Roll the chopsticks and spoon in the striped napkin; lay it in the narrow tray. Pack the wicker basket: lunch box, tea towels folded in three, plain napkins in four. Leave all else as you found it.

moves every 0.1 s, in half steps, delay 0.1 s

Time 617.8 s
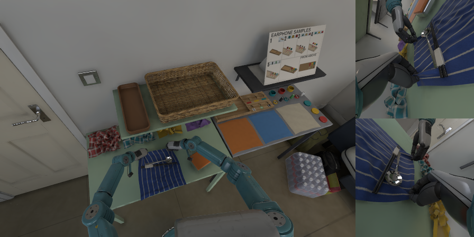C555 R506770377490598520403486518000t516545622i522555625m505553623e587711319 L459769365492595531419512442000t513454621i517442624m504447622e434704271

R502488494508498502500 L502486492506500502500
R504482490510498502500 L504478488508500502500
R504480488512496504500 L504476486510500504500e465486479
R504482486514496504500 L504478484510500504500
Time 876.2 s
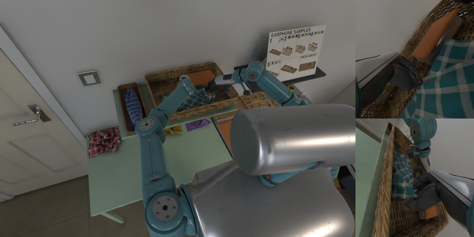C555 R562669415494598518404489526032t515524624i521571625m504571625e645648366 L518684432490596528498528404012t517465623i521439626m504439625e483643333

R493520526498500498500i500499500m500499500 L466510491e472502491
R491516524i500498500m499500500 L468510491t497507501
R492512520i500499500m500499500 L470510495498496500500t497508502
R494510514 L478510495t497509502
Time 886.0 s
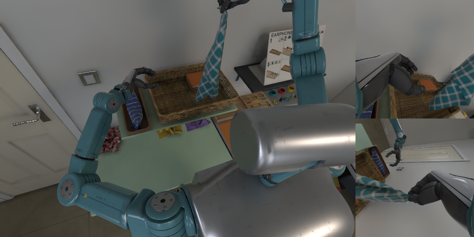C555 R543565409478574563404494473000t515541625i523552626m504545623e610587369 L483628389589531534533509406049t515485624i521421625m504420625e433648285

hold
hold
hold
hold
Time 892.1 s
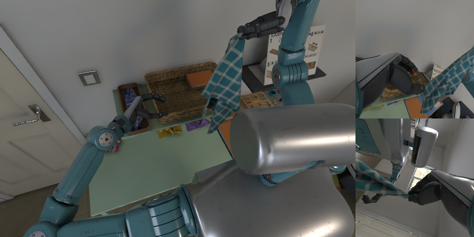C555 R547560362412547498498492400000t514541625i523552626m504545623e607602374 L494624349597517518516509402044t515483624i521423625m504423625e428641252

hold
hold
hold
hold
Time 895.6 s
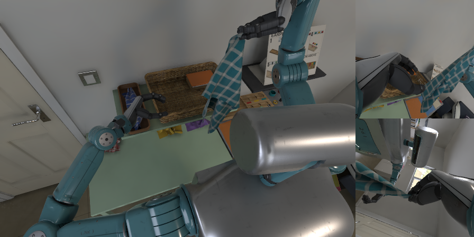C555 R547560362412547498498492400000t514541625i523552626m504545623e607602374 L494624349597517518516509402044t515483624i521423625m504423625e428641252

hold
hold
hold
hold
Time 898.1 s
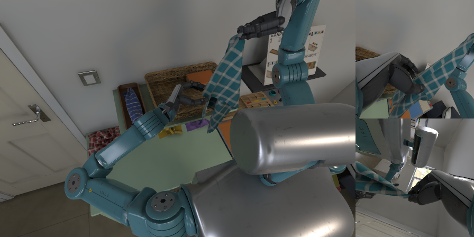C555 R547560362412547498498492400000t514541625i523552626m504545623e607602374 L529613356598508519519500402042t515482624i521424625m504424625e436650290

hold
L500500500
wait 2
Lt500498500i500502500m500503500
Li500501500m500501500
Lt500493499i500504500m500502500
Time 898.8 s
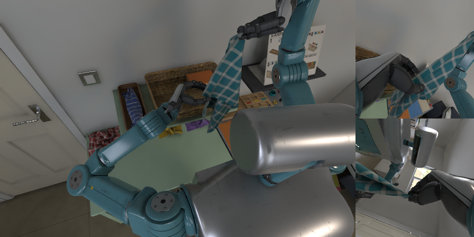C555 R547560362412547498498492400000t514541625i523552626m504545623e607602374 L530613357598508519519500402040t515481624i521425625m504426625e437650292

Lt500498500i500503500m500502500
Lt500496500
Lt500501500
Lt500497500i500502500m500501500
Lt499500500i500501500m500502500
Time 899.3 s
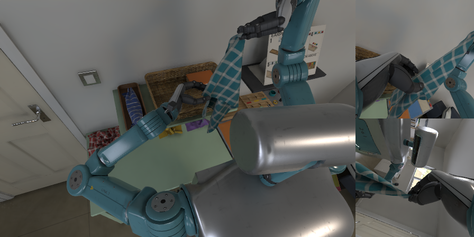C555 R547560362412547498498492400000t514541625i523552626m504545623e607602374 L530613357598508519519500402032t516476624i521429625m504428625e437650292

Lt500499500m500501500
Lt500493499i500504500m500503500
Lt500501500i500499500m500501500
Lt500495499i500503499m500502499
Lt500501501i500501500m500502500
Lt500498501i500503501m500504501
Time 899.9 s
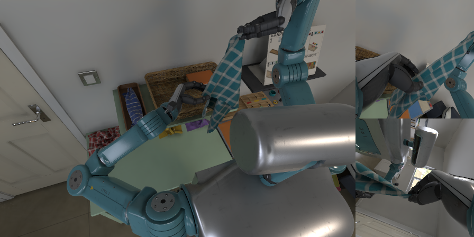C555 R547560362412547498498492400000t514541625i523552626m504545623e607602374 L530613357598508519519500402026t515473624i521432624m504431625e437650292

Lm500504501
Lt500499500i500499500m500501500
Lt500494499i500504499m500502499
Lt500498500i500503500m500503500
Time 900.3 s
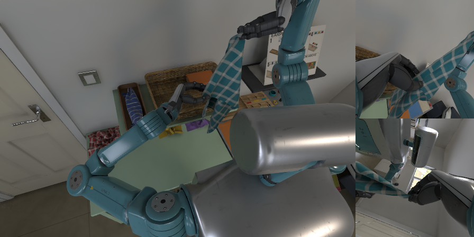C555 R547560362412547498498492400000t514541625i523552626m504545623e607602374 L530613357598508519519500402023t515472624i521433625m504435625e437650292

Lt500497500i500504500m500504500
Lt499500500i501500500m500501500
Lt500493498i500504499m500502499
Lt500499500i500502500m500501500
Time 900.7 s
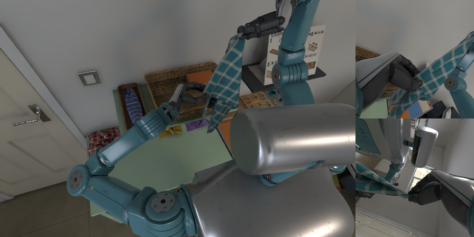C555 R547560362412547498498492400000t514541625i523552626m504545623e607602374 L530613357598508519519500402016t515468624i521437625m504438625e437650292

Lt500498500m500501500
Lt501494498i500504499m500503499
Lt500500501i500501500m500502500
Lt500502500m500499500
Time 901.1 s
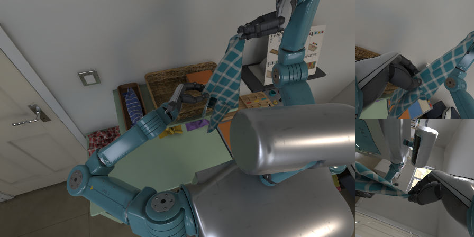C555 R547560362412547498498492400000t514541625i523552626m504545623e607602374 L530613357598508519519500402008t516463623i521441625m504440625e437650292

Lt500498500i500502500m500501500
Lt500499500i500502500m500502500
Lt500496499i500502499m500501499
Lt500501501i500500501m500501501
Lt500499500i500501500m500501500
Lt501493498i500505499m500502500
Lt501491497i500506498m500503499
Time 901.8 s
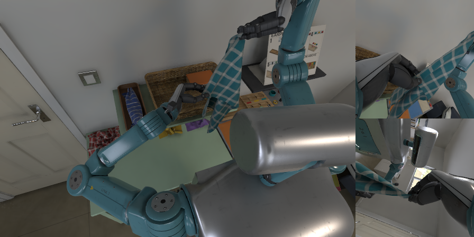C555 R547560362412547498498492400000t514541625i523552626m504545623e607602374 L530613357598508519519500402006t515463624i521442625m504442625e437650292

Lt499502501i500500501m500501501
Lt499501502i500502501m500504501
Li500503501
Lt500497501i500505500m500506500
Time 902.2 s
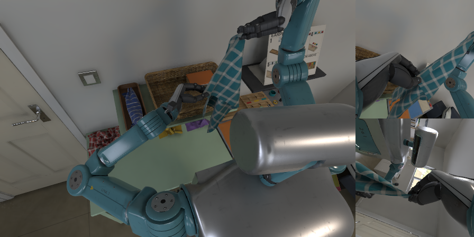C555 R547560362412547498498492400000t514541625i523552626m504545623e607602374 L530613357598508519519500402002t515461624i521444625m504444626e437650292

Lt500495500i500506499m500506499
Lt500493500i500507499m500506500
hold
Lt501490496i499507497m500503498
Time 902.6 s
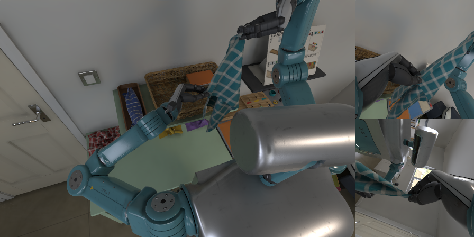C555 R547560362412547498498492400000t514541625i523552626m504545623e607602374 L530613357598508519519500402000t515461626i522447626m504450626e437650292

Lt501480494i498513495m501507496
Lt502475492i498515494m501509496
Lt502475492
hold
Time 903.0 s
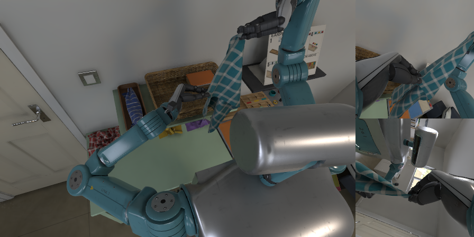C555 R547560362412547498498492400000t514541625i523552626m504545623e607602374 L530613357598508519519500402000t515461626i522451625m505451626e437650292

R500500500
Li495511495
hold
hold
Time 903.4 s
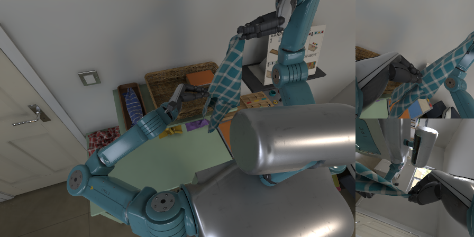C555 R547560362412547498498492400000t514541625i523552626m504545623e607602374 L530613357598508519519500402000t514460626i524452625m505452627e437650292

Li497513495m500507496
hold
hold
hold
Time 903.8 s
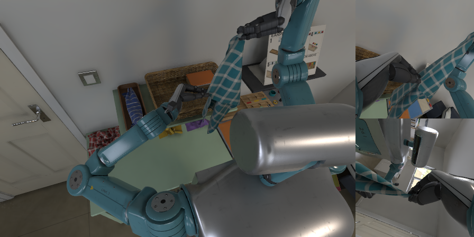C555 R547560362412547498498492400000t514541625i523552626m504545623e607602374 L530612357598508519519501402000t512460626i518450625m504452626e437650292

hold
hold
hold
hold
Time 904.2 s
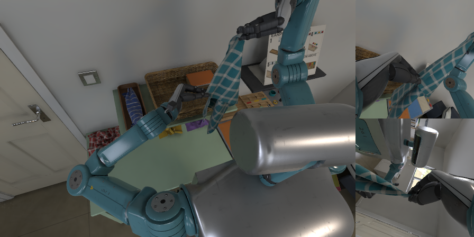C555 R546560362412547498498492400000t514541625i523552626m504545623e607602374 L530613357598508519519500402000t513461626i517450625m504453626e437650292

hold
hold
hold
hold
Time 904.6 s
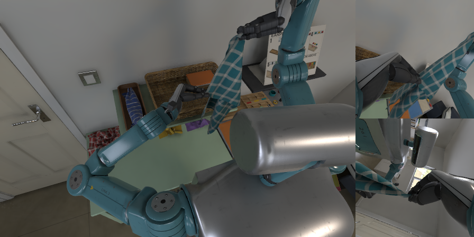C555 R547560362412547498498492400000t514541625i523552626m504545623e607602374 L530613357598508519519500402000t513461626i517450625m504453626e437650292

hold
hold
hold
hold
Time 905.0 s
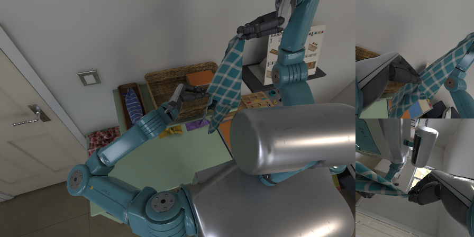C555 R547560362412547498498492400000t514541625i523552626m504545623e607602374 L530613357598509519519500402000t514462626i517450625m504453625e437650292

hold
hold
hold
hold
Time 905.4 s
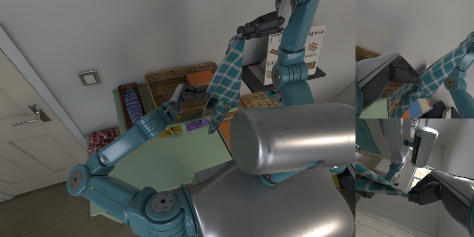C555 R547560362412547498498492400000t514541625i523552626m504545623e607602374 L530613357598509519519500402000t514462626i517450625m504454625e437650292

hold
hold
hold
hold
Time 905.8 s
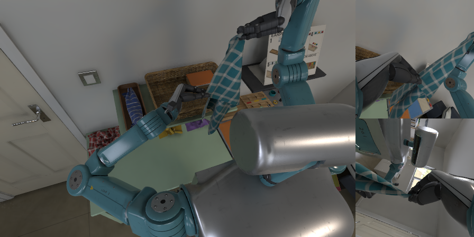C555 R547560362412547498498492400000t514541625i523552626m504545623e607602374 L530613357598508519519500402000t514462627i517450625m504454625e437650292

hold
hold
hold
hold
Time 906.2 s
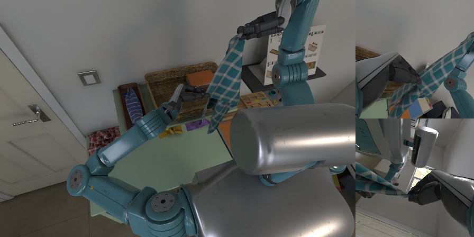C555 R547560362412547498498492400000t514541625i523552626m504545623e607602374 L530613357598508519519500402000t514462627i517450625m504454625e437650292

hold
hold
hold
hold
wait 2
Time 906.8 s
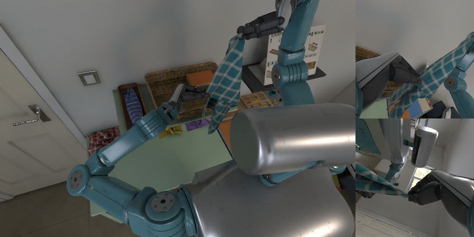C555 R547560362412547498498492400000t515541625i523552626m504545623e607602374 L530613357598508519519500402000t514462627i517450625m504454625e437650292

hold
hold
hold
R500500504500502500500 L498500500500498502500
R500502508498504500500 L496500500500498504500
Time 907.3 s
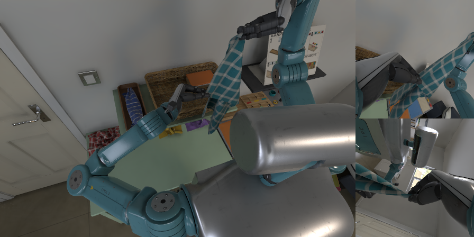C555 R547560362412547498498492400000t515541625i523552626m504545623e607602374 L530613357598508519519500402000t514462627i517450625m504454625e437650292

R502502512498508500500 L494500504502498506500
R506504516496510498500 L490500510502496510500
R508506520494514498500 L486498514502494512500
R509508524494518498500 L484496516502494514500
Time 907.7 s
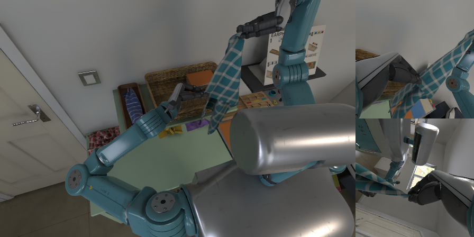C555 R547561364412547502493490401000t515541625i523552626m504545623e608603375 L529613358597513521521502402000t514462627i517450625m504454625e436648292

R509510528494520498500 L482496518504494518500
R511510530492522500500 L478494521504492520500
R511512534492526498500 L477492523505490522500
R511514538490528498500 L475492525505490524500
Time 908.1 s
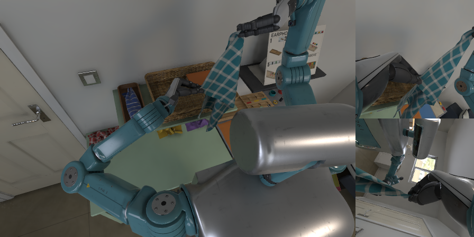C555 R549563370413548512478485403000t514541625i523552626m504545623e613606376 L525612362593524526525508404000t514462627i517450625m504454625e435643293

R511518540490528498500e540520501 L475492527507490526500
R513520540490530498500 L473490527507488526500
R515520534488532498500 L476488521507488528500
R517520524488534498500 L480486512507488528500
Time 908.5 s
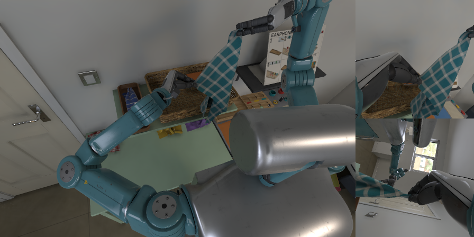C555 R551567379418551526458479412000t514541625i523552626m504546623e620610376 L519611368585539535531517406000t514462627i517450625m504454625e434637296

R518522516490534498500 L484486504507486528500
R520522510490534498500 L488486498507486530500
R522524507488534498500 L490484496507488530500t503474491
R522524505488534496500 L492482494507488530500
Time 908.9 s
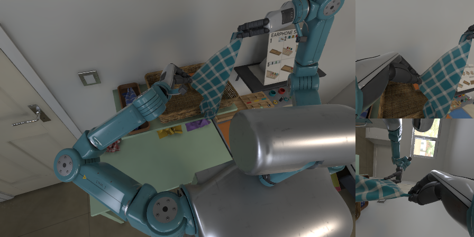C555 R555572384427555541438473427000t515541625i523553626m504546623e629615375 L516608370572554545535528411000t514462627i517450625m504454625e434630299

R520526506488534496500 L492482494507488530500
R518526506488534498500 L494482494507488528500
R516528506488534498500 L494484494505488528500e508452510
R516528506488534498500 L496482496507488528500e512456514
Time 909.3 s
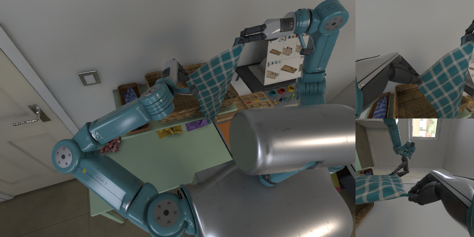C555 R559578385440560552422468447000t515542624i523553627m504546623e638618373 L514605369555565553535540415000t514463627i517450625m504455625e436622302

R514528504488534496500 L496480496507488528500e514456516
R512530504488532496500 L498484496505488528500e516460518
R512526506490530496500 L498482498505488526500
R512526506490530496500 L498482498505490526500
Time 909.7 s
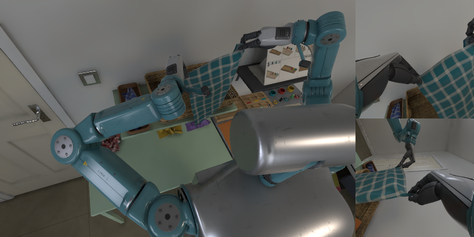C555 R562585386454566560411465470000t515542624i523554627m504546623e644619371 L513601369536572560533551420000t515462627i517450625m504455625e439612306

R510524504492528498500 L500482498507490524500
R508522504492526498500 L500484498507490522500
R506520504492522496500 L500486500504492518500
R506518506494520496500 L500488500502494516500
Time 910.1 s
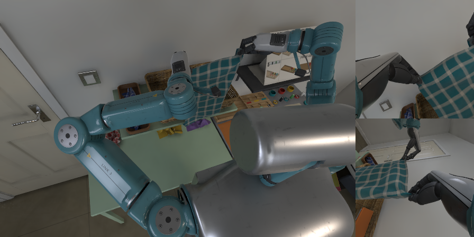C555 R564590387467571563407465491000t515542624i524555627m504546624e646618370 L512598369518574565529559425000t515463627i517450625m504455624e443605309

R506516504496518498500 L500490498502494514500
R506512504496514498500 L500492498502494510500
R506508504496510498500 L498494500502496506500
R504506504498508498500 L496496500502498504500
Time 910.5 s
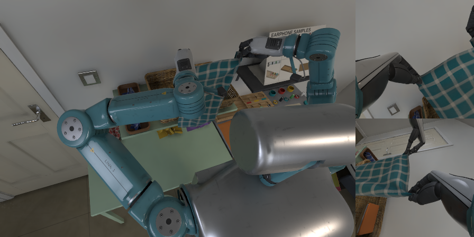C555 R564594387475573563406465503000t515542624i524555627m504546624e647618370 L513596369508574567526563427000t515463627i517450625m504455624e446601311

hold
L496498498500500502500
R506502502
hold
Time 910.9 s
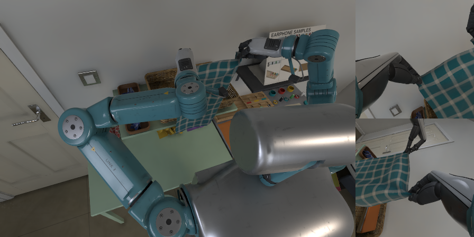C555 R564594387477574563406465506000t515542624i524555627m504546624e646617370 L513595369506573568525565428000t515463627i517450625m504455624e447600311

hold
hold
hold
R504496504 L496494498
